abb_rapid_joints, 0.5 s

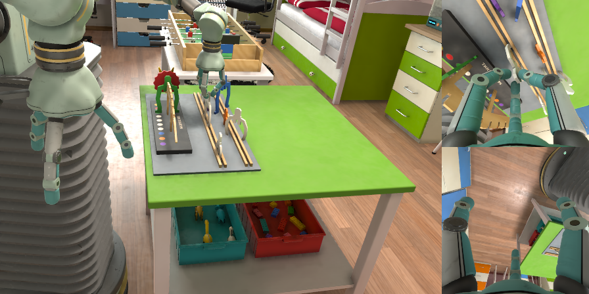R joints -2 128 -9 117 -80 77 85, 335 -455 318, 0 0 -100, 0 100 0, 142, tips 0 -82 147, 71 41 147, -71 41 147. L joints 92 49 -105 96 -118 91 33, 512 299 129, 0 1 -100, 97 22 0, 15, tips 0 15 147, 14 -8 146, -14 -8 147. Torso joints 291. Base. Camera 538 -944 650, 2 86 -51, 100 2 9
T_ROB_R: MoveAbsJ [-1.6,128.2,-9.3,116.8,-79.6,77.1,85.2], vmax, fine, tool0;
T_ROB_R: g_MoveTo 142.1;
T_ROB_R: Set_thumb [0.0,-81.8,146.7];
T_ROB_R: Set_index [70.7,40.8,146.7];
T_ROB_R: Set_middle [-70.7,40.8,146.7];
T_ROB_L: MoveAbsJ [91.7,49.0,-105.4,95.9,-117.6,90.6,33.1], vmax, fine, tool0;
T_ROB_L: g_MoveTo 15.4;
T_ROB_L: Set_thumb [0.0,14.9,146.7];
T_ROB_L: Set_index [14.0,-8.3,146.3];
T_ROB_L: Set_middle [-13.8,-8.0,146.7];
Set_torso [290.7];
Set_base [0.0,0.0,0.0];

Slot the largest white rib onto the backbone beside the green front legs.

T_ROB_L: MoveAbsJ [93.8,49.1,-106.1,96.5,-116.7,91.5,32.8], vmax, fine, tool0;
T_ROB_L: g_MoveTo 0.0;
T_ROB_L: Set_thumb [0.0,-5.8,136.4];
T_ROB_L: Set_index [-8.7,5.5,131.9];
T_ROB_L: Set_middle [10.9,6.0,131.5];
Set_base [-0.1,0.2,0.0];
